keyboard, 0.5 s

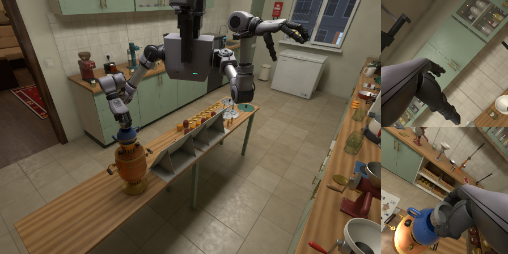R -334 612 939, 0 100 0, 69 0 -72, 46, tips 15 16 124, 23 78 125, 5 77 125, -12 42 56, -28 39 51. L 350 162 756, 62 69 -38, -43 69 58, 96, tips 15 12 123, 26 -105 124, 5 -106 125, -16 -106 122, -40 -102 103. Base. Camera 1117, 2 55 83, 100 -4 0

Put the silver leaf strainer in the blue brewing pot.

R> a2 f10 w2 k2 x15
